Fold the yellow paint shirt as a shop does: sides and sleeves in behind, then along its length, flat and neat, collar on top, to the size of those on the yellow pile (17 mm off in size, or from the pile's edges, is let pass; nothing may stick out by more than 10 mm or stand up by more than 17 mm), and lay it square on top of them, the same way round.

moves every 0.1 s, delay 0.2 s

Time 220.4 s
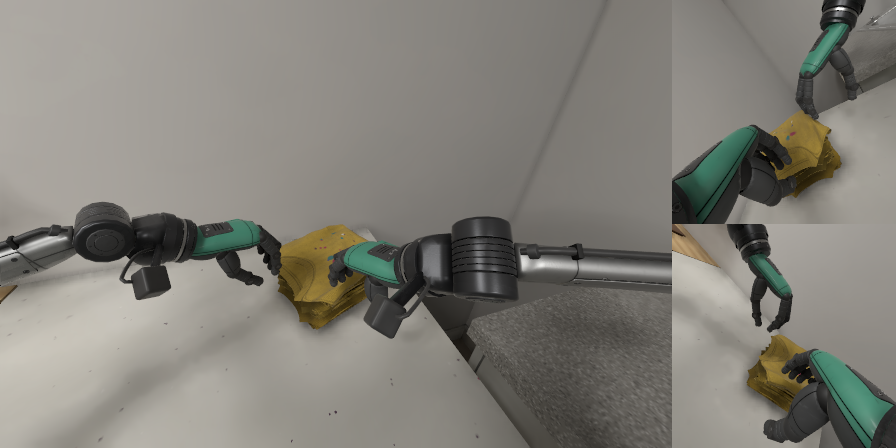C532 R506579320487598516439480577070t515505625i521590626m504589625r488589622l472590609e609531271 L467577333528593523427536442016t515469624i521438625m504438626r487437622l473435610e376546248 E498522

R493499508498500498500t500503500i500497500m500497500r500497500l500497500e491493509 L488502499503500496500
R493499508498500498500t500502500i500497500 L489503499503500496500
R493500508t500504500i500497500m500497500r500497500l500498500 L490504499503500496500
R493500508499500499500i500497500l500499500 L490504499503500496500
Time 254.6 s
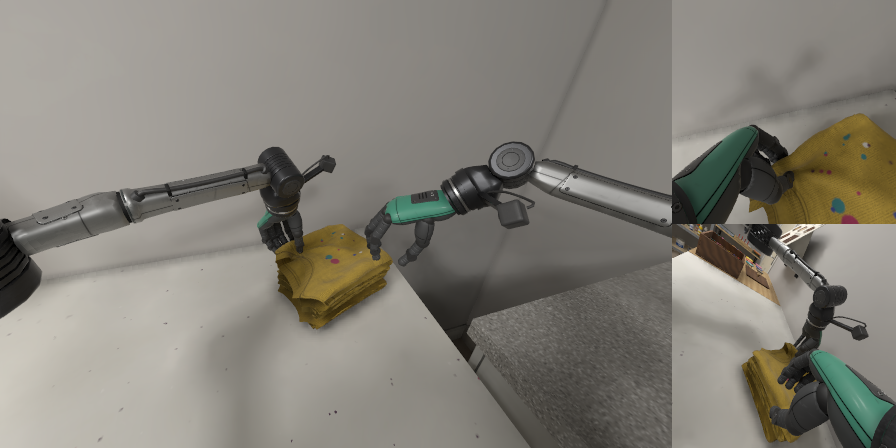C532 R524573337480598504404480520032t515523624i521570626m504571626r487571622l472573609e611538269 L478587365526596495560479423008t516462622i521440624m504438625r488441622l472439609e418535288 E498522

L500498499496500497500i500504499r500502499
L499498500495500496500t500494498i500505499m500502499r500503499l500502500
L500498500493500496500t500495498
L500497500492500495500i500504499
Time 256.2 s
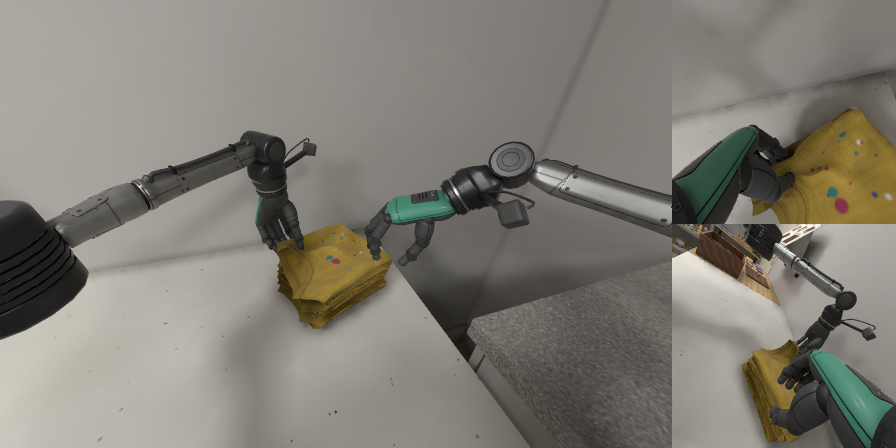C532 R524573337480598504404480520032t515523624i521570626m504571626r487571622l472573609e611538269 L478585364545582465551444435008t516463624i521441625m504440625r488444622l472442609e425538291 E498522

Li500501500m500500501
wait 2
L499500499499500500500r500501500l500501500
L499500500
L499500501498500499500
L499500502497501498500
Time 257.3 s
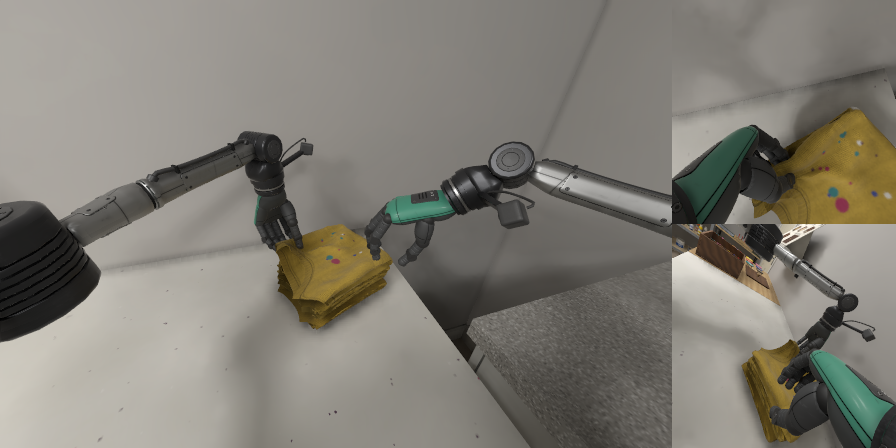C532 R524573337480598504404480521032t515523624i521570626m504571626r487571622l472573609e611538269 L478585365548578460549439438009t515464624i521441626m504440626r488445622l473444609e429539292 E498522

L498503503495501497500
L498502503495500497500
L498503503495500497500
L498502503495501497500
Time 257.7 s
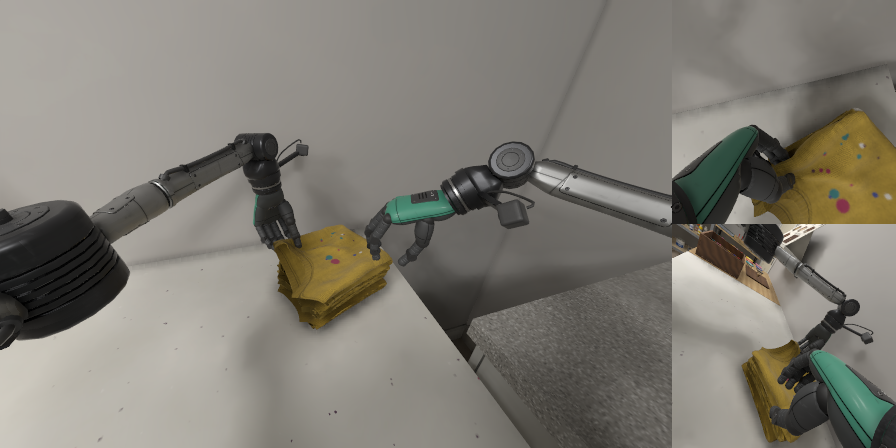C532 R524573337480598504404480521032t514523624i521570626m504571626r487571622l472573609e611538269 L477586366551573454546432442009t515464624i521441626m504440626r488445622l473444609e436539293 E498522

L499502501496501497500
L500501500e527497499
Le515499499
L499500499
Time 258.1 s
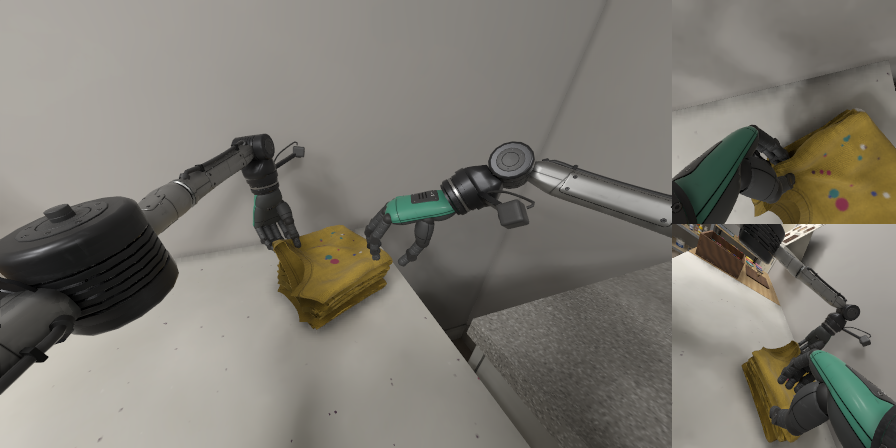C532 R524573337480598504404480520032t514523624i521570626m504571626r487571622l472573609e611538269 L476587367553568450542427446009t515464624i521441626m504440626r488445622l473444609e449538293 E498522

hold
L500500500500500500500
L500499500
Lt500499500
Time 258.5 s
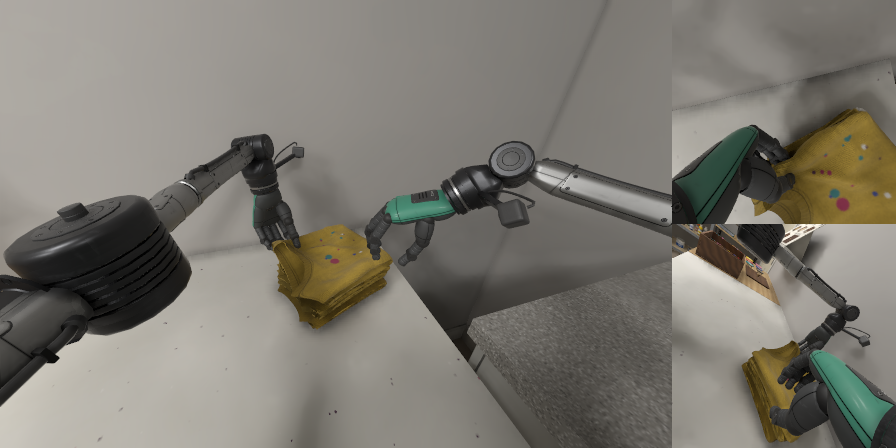C532 R524572337480598504404480520032t514523624i521570626m504571626r487571622l472573609e611538269 L476587367553568449542427446009t515464624i521441626m504440626r488445622l473444609e450538293 E498522

L499500502503499502500t500501500i500499500r500499500l500498500e476502502
L498501500505499504500t500502500i500498500m500499500r500495500l500495500
L497502497506499505500t500503500i500498500r500493500l500493500
L498501498507499504500t500503500i500498500m500499500r500494500l500494500
L500500499508500505500
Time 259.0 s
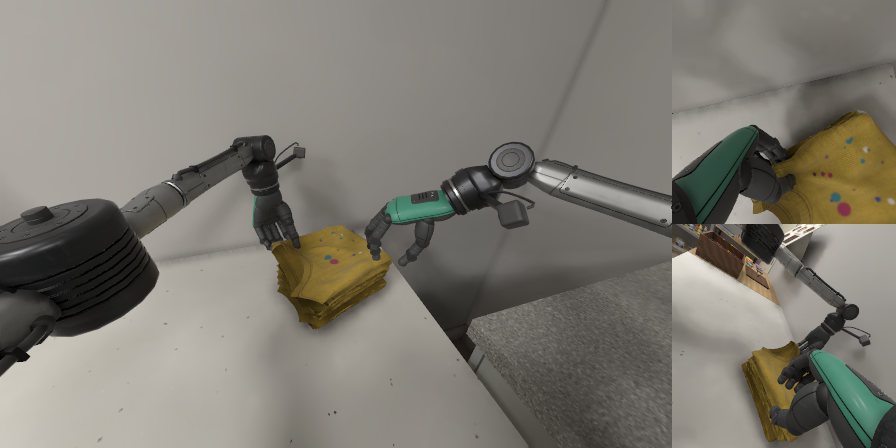C532 R524573337480598504404480521032t515523624i521570626m504571626r487571622l472573609e611538269 L476588367550573454546432443013t515467624i521440626m504439626r488441622l473439609e437539293 E498522

L500500499508500505500i500498500m500499500r500498500l500498500
L500499499508500505500
L499500500508499505500t500501500i500498500m500498500r500498500l500498500
L499500500509499506500
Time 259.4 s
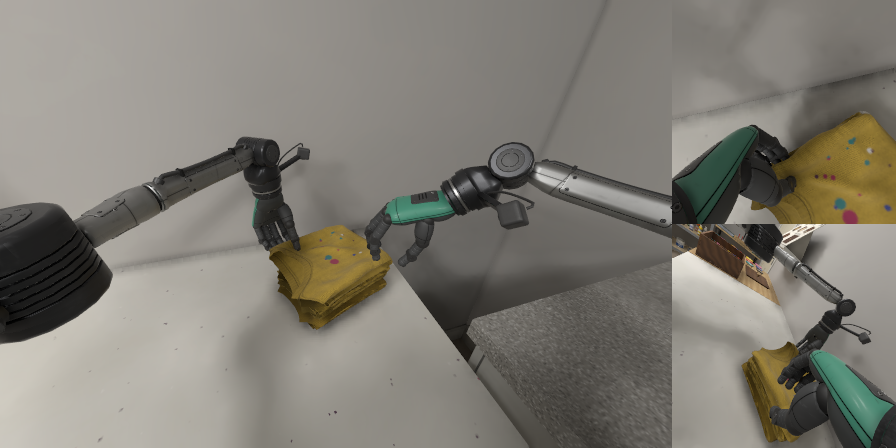C532 R524573337480598504404480521032t515523624i521570626m504571626r487571622l472573609e611538269 L475588367545581463551443436016t515469624i521438626m504438626r488437622l473435609e428539291 E498522

L500499500509499506500t500502500i500498500m500498500r500498500l500498500
L500499500509500506500i500499500e489493497
L499499500509500507500t500503500i500498500m500498500r500498500l500498500
L499500500508500507500t500502500
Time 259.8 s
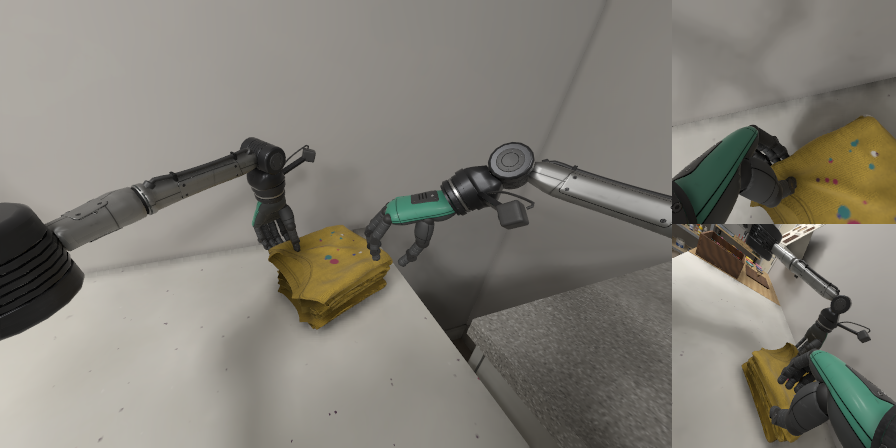C532 R524573337480598504404480521032t515523624i521570626m504571626r487571622l472573609e611538269 L475588368538589475556456430020t515471624i521436626m504436626r488435622l473433609e423537290 E498522

L499500501508500507500t500502500i500498500m500498500r500498500l500498500
L499500501508500507500i500498500m500498500l500498500
L499500500509500506500t500502500i500498500m500498500r500498500l500497500
L500499501508500506500t500502500i500498500m500497500r500498500
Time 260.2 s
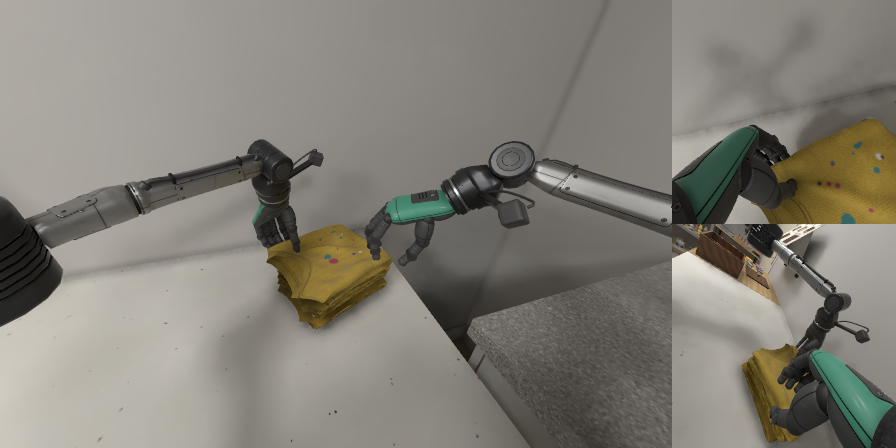C532 R524572337480598504404480520032t515523624i521570626m504571626r487571622l472573609e611538269 L474588369529595485559470425025t515473624i521433626m504433626r488433622l473431609e421535289 E498522

L499499501508500506500t500502500i500498500r500498500l500498500
L499499501507500506500t500504500i500497500m500497500r500497500l500497500
L498499501507500506500
L499499501507500505500t501505500i500496500m500497500r500496500l500496500
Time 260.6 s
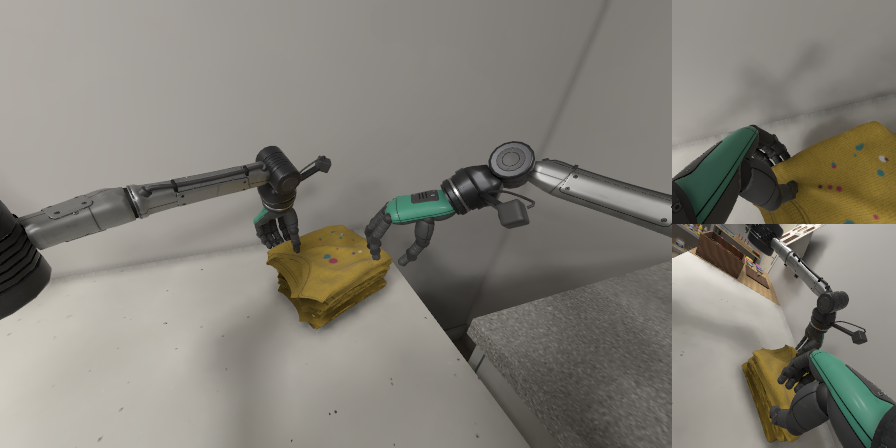C532 R524573337480598504404480520032t514523624i521570626m504571626r487571622l472573609e611538269 L474588370521598497561484423031t515476624i521430626m504430626r488430622l472428609e420534289 E498522

L499499501506500505500t501504500
L499500501504500503500
hold
hold
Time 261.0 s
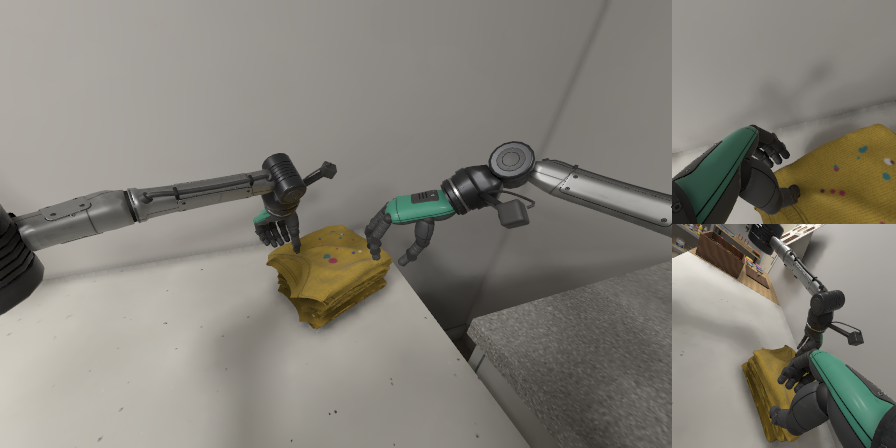C532 R524573337480598504404480520032t515523624i521570626m504571626r487571622l472573609e611538269 L473588371514599505562495422040t515482624i521427626m504427626r488426622l472424609e419534289 E498522

Lt500499500
hold
Lt500498500
hold
L500501500t500498500
Lt500498500
Lt500498500
Lt500498500
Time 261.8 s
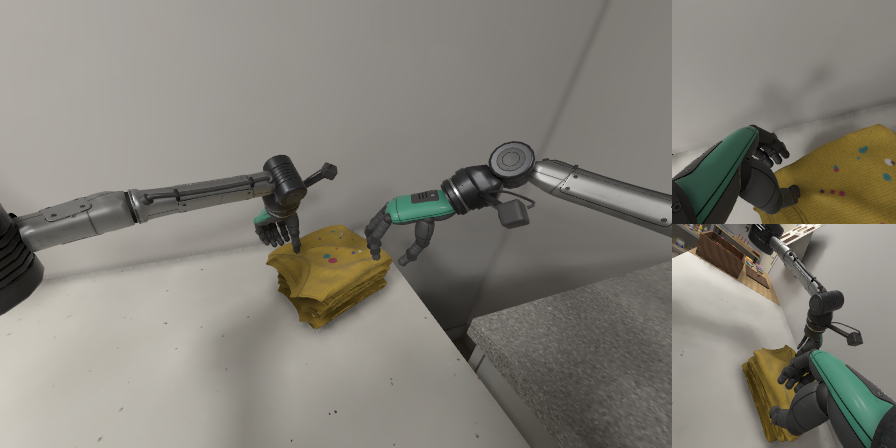C532 R524573337480598504404480520032t514523624i521570626m504571626r487571622l472573609e611538269 L473588371515599505562495422038t515480625i521427626m504427626r488426622l472424609e419534289 E498522

Lt500498500
Lt500498500
Lt500498500
L500502500t500498500
L499504500t500498500
L499505500
L500505500
hold
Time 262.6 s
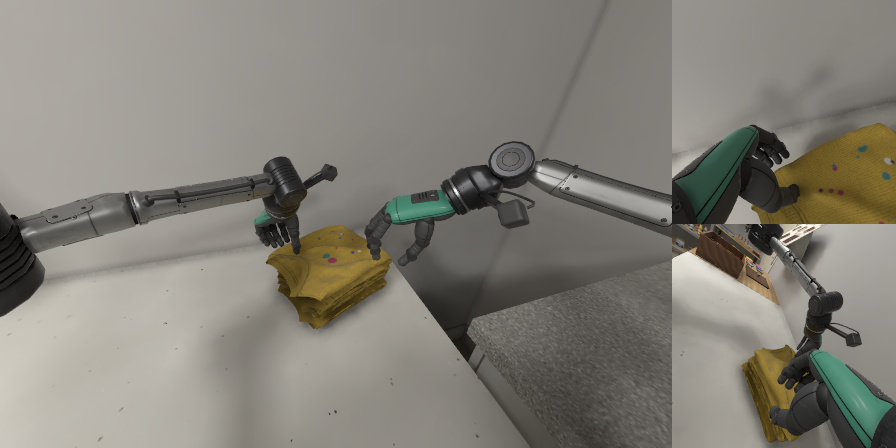C532 R524572337480598504404480520032t515523624i521570626m504571626r487571622l472573609e611538269 L473589371515599505562495422038t515480625i521427626m504427626r488426622l472424609e419534289 E498522

L500505500
hold
L499505500500500501500
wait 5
L500506500
hold
hold
L499500500t500498500
L499494500
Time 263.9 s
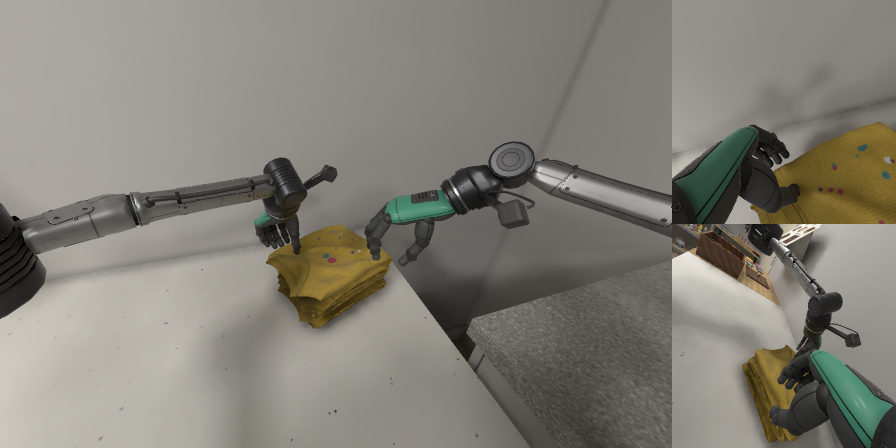C532 R524572337480598504404480520032t514523624i521570626m504571626r487571622l472573609e611538270 L473589371515599505562494422038t515480624i521427626m504427626r488426622l472424609e419535289 E498522

L500489501t499498499
L500485500
L500482498499500500500t499500500
L500482495498501501500t500502501
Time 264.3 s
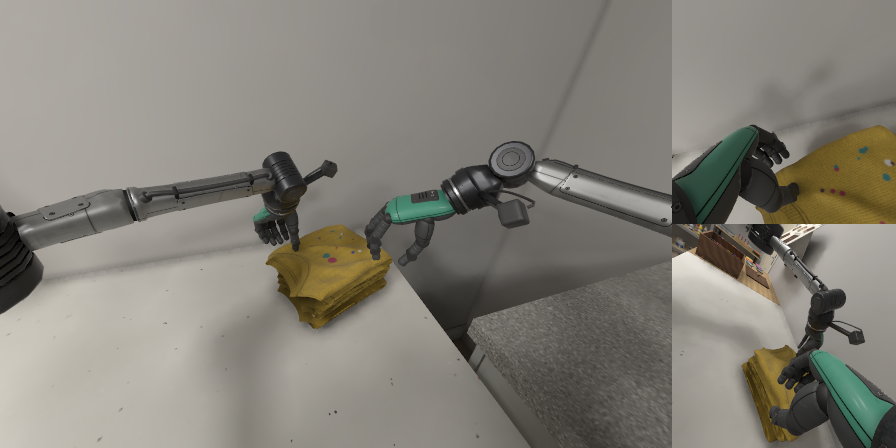C532 R524572337480598504404480520032t515523624i521570626m504571626r487571622l472573609e611538269 L473585370514599504562495422036t515478624i521427626m504427626r488426622l472424609e419533288 E498522

L499483491497501501500
L499485488497500501500
L498485487497500500500
L498486487497500500500
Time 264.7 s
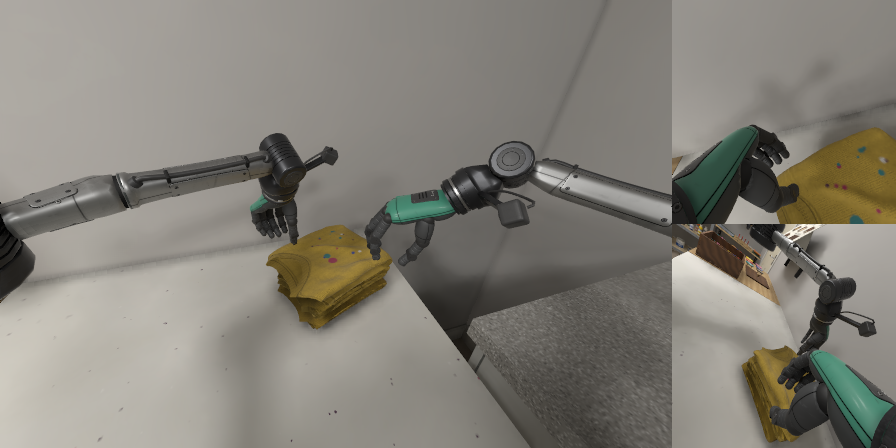C532 R524572337480598504404480520032t515523624i521570626m504571626r487571622l472573609e611538269 L472579367513599501562493422038t515479625i521427626m504427626r488426622l472424609e418530288 E498522

L497487486497500500500
L496489487497500500500
L496490487497501500500e493492496
L496492488497501500500
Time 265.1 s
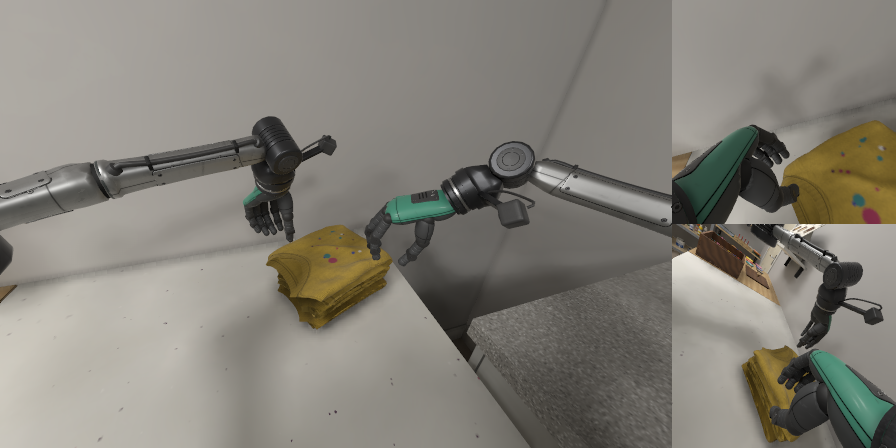C532 R524572337480598504404480520032t514523624i521570626m504571626r487571622l472573609e611538269 L471573362513599497562490422038t515480625i521427626m504427626r488426622l472424609e415528287 E498522

L497493489497500500500
L497494491
L498497494
hold
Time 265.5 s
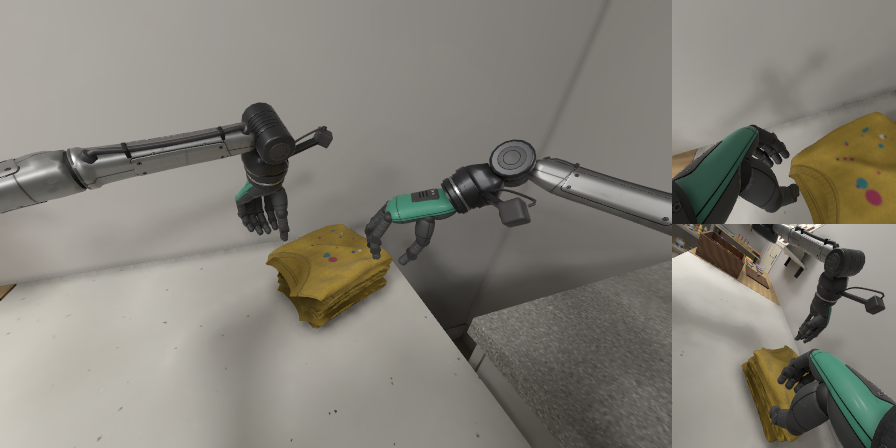C532 R524572336480598504404480520032t514523624i521570626m504571626r487571622l472573609e611538269 L470570357513599494561487422038t515480625i521427626m504427626r488426622l472424609e413526285 E498522

hold
hold
L502500504t500501500i500499500m500498500r500499500l500499500
L504500508500500499500t500502500
L506501511500500498500t500503500i500497500m500497500r500497500l500497500
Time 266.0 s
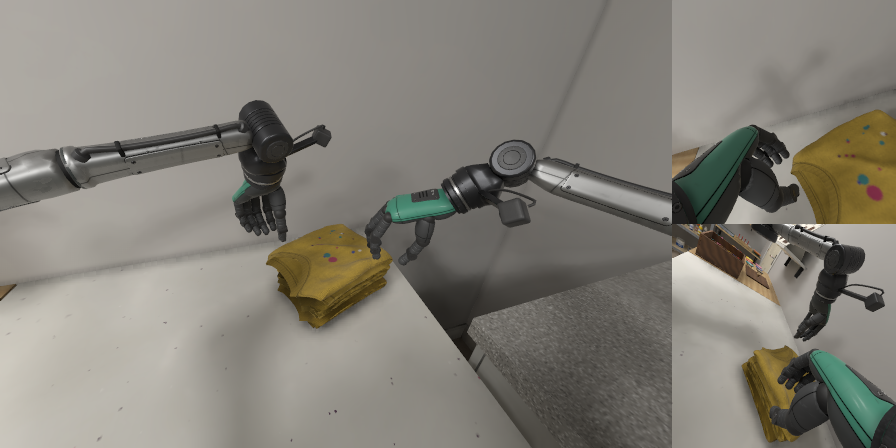C532 R524572336480598504404480521032t515523624i521570626m504571626r487571622l472573609e611538269 L470570356513599494561487422038t515480625i521427626m504427626r488426622l472424609e413526285 E498522

L507502512500500498500t500502500i500499500m500499500r500499500l500499500
L507503513500500498500t501504500i500496500m500496500r500496500l500496500
L507504514500500498500t501501500i500499500m500499500r500499500l500499500
L508505514501499498500t500505500i500495500m500495500r500495500l500495500
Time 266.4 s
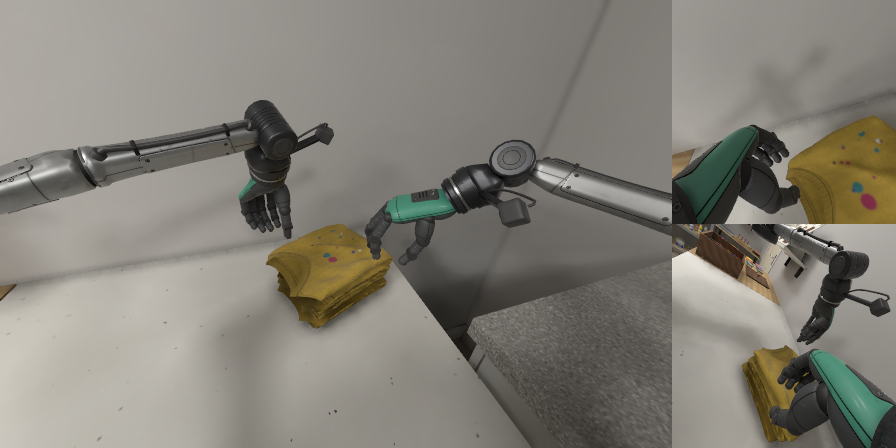C532 R524572336480598504404480521032t515523624i521570626m504571626r487571622l472573609e611538269 L473571362516598493561485422044t515483625i521424626m504424626r487423622l472421609e417527287 E498522

L508507513501499497500t500502500i500499500m500499500r500498500l500498500
L508508512t500506500i500494500m500494500r500494500l500494500
L507509512500500497500
L507510511501500497500
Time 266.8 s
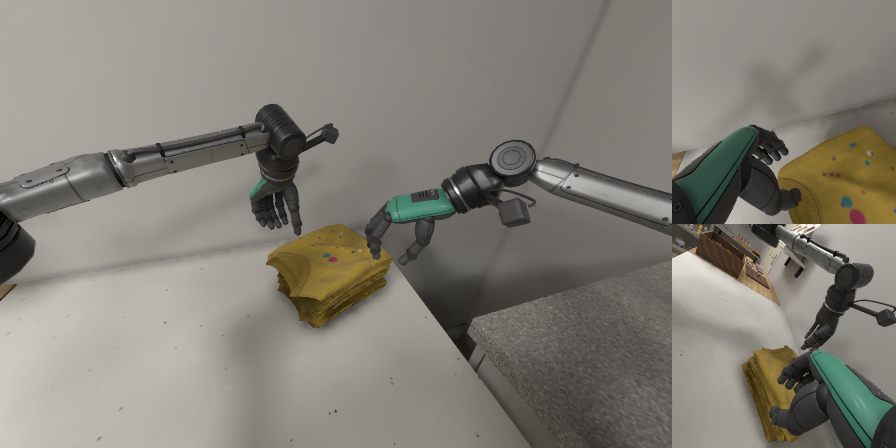C532 R524572336480598504404480521032t515523624i521570626m504571626r487571622l472573609e611538269 L475573367519598494561483423050t515486625i521421626m504420626r487420622l472418609e422529289 E498522

L506511509501499497500
L506511507501499498500
L506511506500500498500
L505512505500500498500e505503501
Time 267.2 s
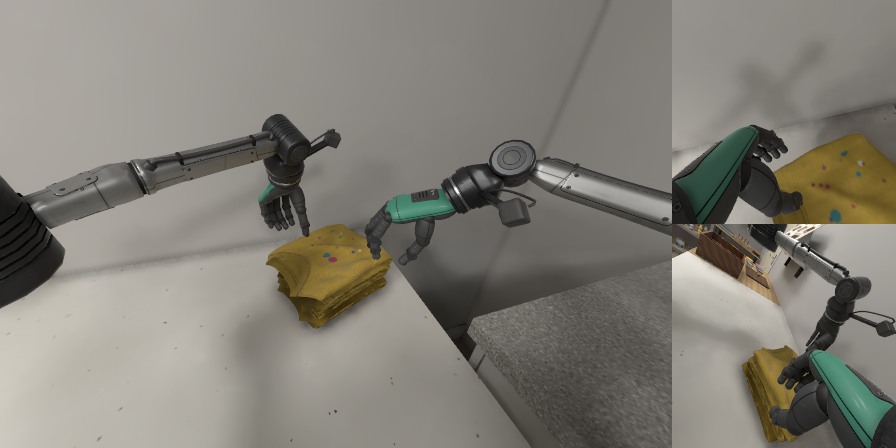C532 R524572336480598504404480520032t515523624i521570626m504571626r487571622l472573609e611538269 L479577371523597494561481423059t515490625i521416626m504416626r487416622l472413609e425532290 E498522

L504512504
L503512503500500499500
L503513501500500498500
L502512501
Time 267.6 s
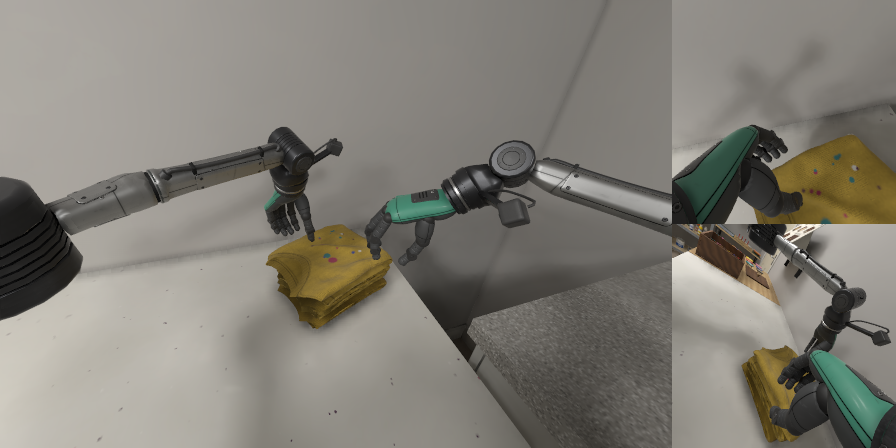C532 R524572337480598504404480520032t515523624i521570626m504571626r487571622l472573609e611538269 L481583373525597494560480423059t515490625i521416626m504416626r487416622l472413609e428534291 E498522

L501510501
L501506501
hold
hold
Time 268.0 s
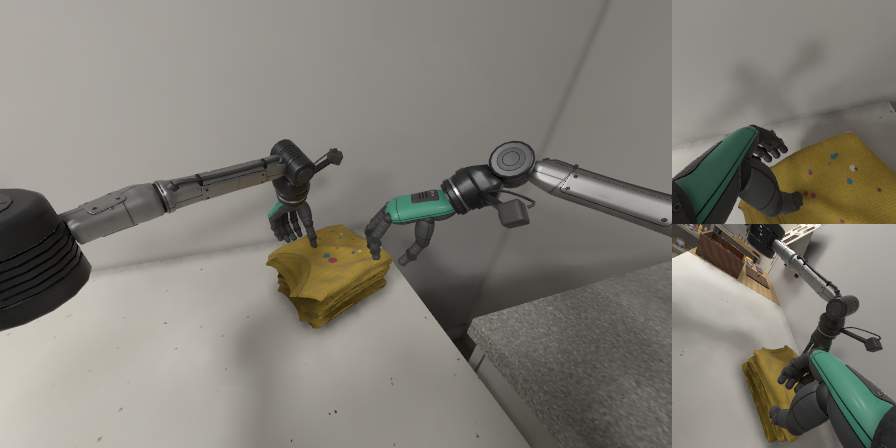C532 R524572337480598504404480521032t515523624i521570626m504571626r487571622l472573609e611538269 L481587374526596494560479423059t515490625i521416626m504416626r487416622l472413609e428536291 E498522

L500499499
Lt500498500i500502500m500502500r500502500l500502500
L500499499t500495500i500501500r500506500l500506500
L501498498501499500500t500498500i500501500m500502500r500502500l500501500
L501498497t500499500i500501500r500504500l500503500
